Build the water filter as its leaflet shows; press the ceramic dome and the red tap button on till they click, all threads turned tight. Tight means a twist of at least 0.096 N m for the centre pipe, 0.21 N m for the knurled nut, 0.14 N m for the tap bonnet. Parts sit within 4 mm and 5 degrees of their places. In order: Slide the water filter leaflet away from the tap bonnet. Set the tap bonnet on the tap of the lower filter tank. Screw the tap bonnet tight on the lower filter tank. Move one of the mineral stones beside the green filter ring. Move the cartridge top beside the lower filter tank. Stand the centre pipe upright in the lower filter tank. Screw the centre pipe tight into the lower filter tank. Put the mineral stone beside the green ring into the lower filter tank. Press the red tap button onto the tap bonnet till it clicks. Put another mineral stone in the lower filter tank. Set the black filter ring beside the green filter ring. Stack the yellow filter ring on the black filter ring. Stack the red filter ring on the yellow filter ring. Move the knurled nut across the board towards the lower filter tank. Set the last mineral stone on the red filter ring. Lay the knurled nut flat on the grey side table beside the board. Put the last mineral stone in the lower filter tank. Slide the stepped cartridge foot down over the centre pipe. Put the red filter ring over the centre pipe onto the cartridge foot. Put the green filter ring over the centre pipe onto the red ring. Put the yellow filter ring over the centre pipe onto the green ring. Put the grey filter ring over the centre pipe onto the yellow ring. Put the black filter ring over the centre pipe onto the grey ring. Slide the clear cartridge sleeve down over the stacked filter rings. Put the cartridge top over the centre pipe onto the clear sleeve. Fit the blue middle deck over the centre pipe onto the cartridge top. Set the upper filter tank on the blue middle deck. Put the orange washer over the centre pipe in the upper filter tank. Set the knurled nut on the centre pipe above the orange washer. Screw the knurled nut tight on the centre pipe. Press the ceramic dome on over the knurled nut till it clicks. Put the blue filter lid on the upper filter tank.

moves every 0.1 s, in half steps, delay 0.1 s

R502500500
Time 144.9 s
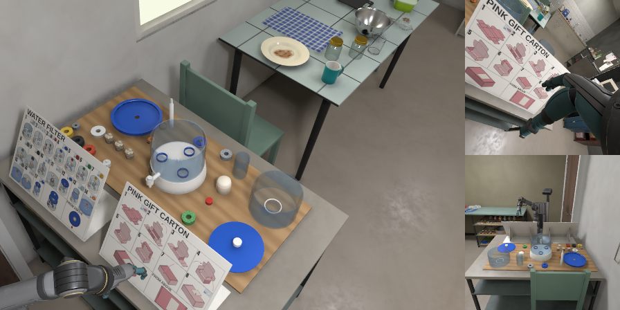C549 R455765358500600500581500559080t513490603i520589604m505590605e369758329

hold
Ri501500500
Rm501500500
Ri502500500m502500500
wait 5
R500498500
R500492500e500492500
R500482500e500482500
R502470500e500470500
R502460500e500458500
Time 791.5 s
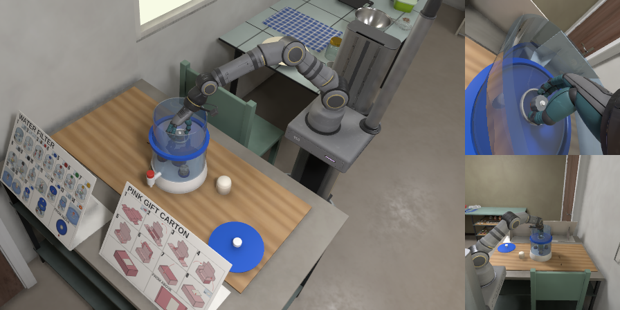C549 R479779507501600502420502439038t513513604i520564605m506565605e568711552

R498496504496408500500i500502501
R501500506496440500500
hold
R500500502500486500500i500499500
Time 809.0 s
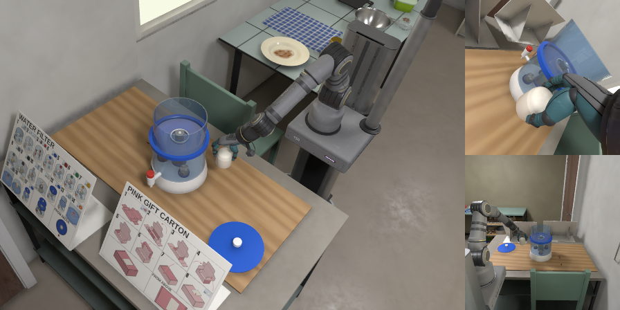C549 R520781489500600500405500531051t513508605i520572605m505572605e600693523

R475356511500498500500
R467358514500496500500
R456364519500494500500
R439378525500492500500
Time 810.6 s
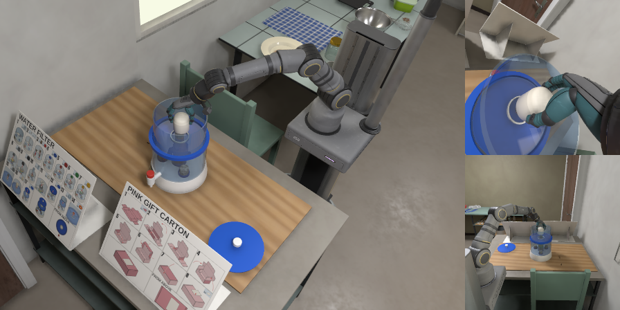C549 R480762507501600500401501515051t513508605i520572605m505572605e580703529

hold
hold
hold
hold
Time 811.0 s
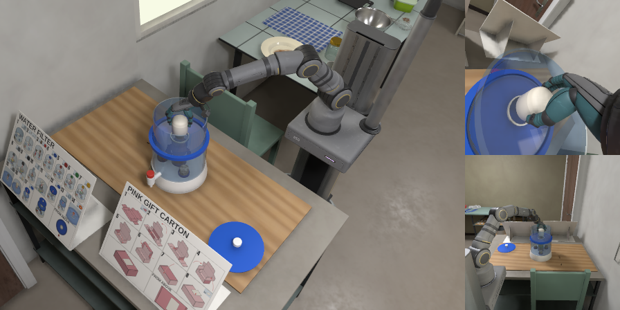C549 R479765507501600499401501514051t513508605i520572605m505572605e579704529

R500514500502500500500
R502530500
R502536498
R500532498
R500524500
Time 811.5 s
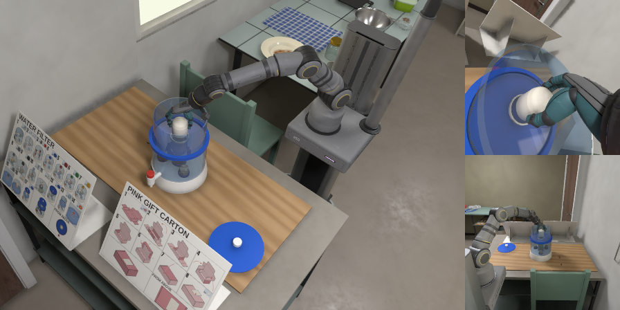C549 R479768507501600500401501514051t513508605i520572605m505572605e578704528

R500520500
hold
hold
R500502500
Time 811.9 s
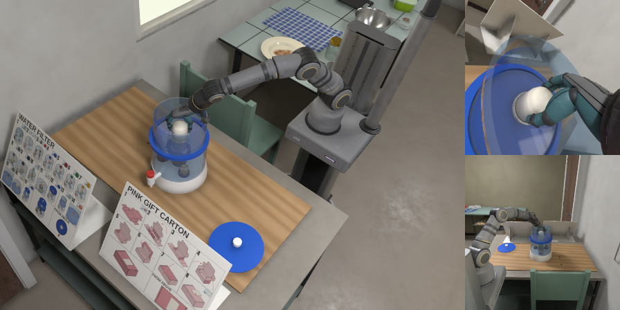C549 R479772507501600500401501514051t513508605i520572605m505572605e578705527

hold
hold
Rt502520497
Rt503525495i498488499m500488498
Rt504539489i498480498m500481496
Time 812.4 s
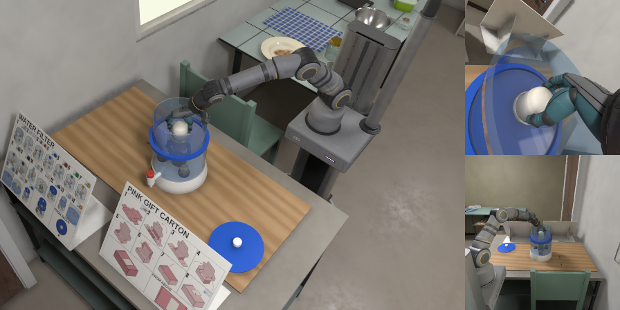C549 R479773507501600500401501514051t513508605i520572605m505572605e578705527

R500500500t505544484i498476496m499477494
R500506500t505546482i498474495m499475493
R500512500
R500518500
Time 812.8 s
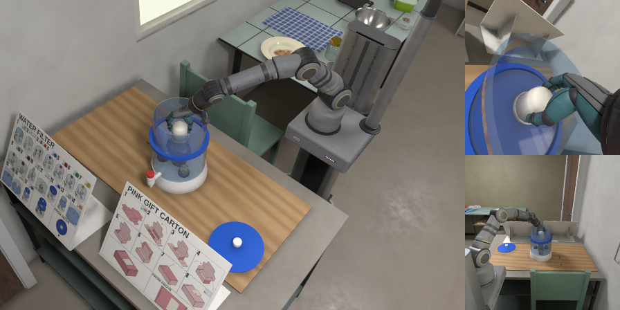C549 R479773507501600500401501514049t514510605i520572605m505572605e578705527

R500524500
R500526500e492506503
R500528500
R500528500
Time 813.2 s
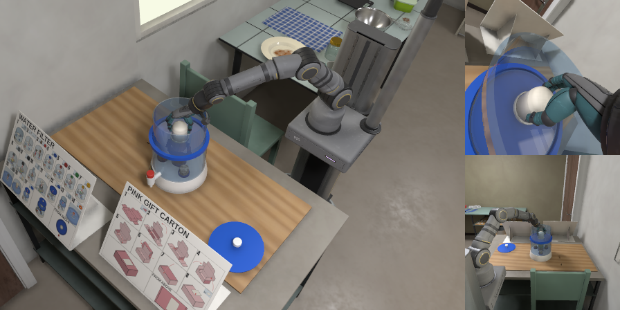C549 R479773507500600500401500514049t514510604i520572605m504572605e578705527

hold
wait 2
R500518500
R500512500
R500504500
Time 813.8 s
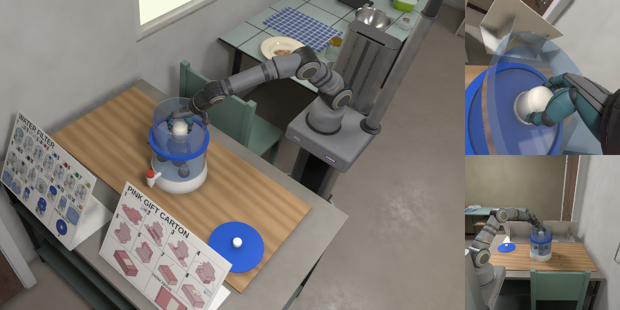C549 R479773507499600500401499514049t514509604i520571605m504571605e577706528

R500498500
R500494500
R500494500
R500494500
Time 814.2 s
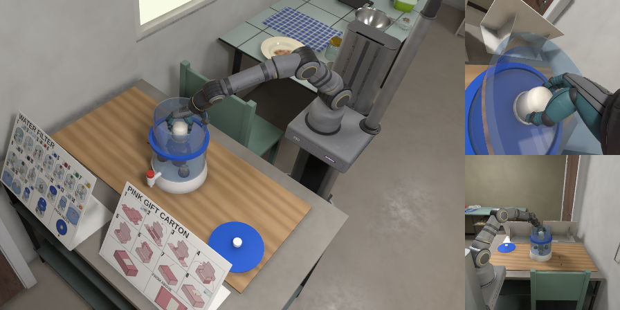C549 R479773507501600500401501514049t514509604i520571605m504571605e578705528

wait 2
R500496500500502500500t502537490i499482498m500482496
R500496500500504500500t500513499i500494500m500494499
Rt500499500i500501500m500501500
R500494500t500499500i500501500m500501500
R502478500500500498500t501499500i500502500m500502500
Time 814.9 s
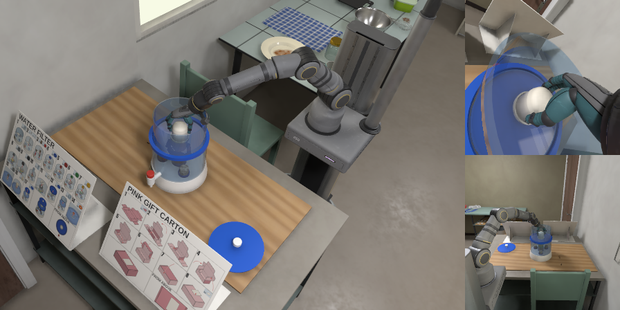C549 R479773507500600500401500516052t514507605i520572605m504572605e578705528

R502456500500498498500t501499500i500502500m500502500
R505428493500496500500t500495499i500505500m500505500
R512406482500494500500t499490499i500511500m500510500
R528398460500492500500t499493500i500507500m501507500
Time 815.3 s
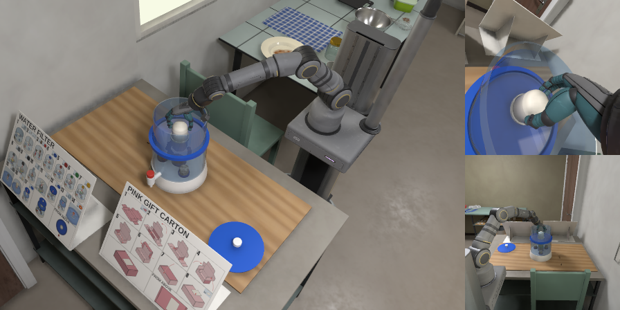C549 R479767507501600500401501515058t514505604i520575605m504575605e578704529

R545400436500490500500t499497500i500501500m501502500
R562420412500486500500t499501501i500496500m501498500
R573444399500484500500m500497500
R580474390500484500500i500498500
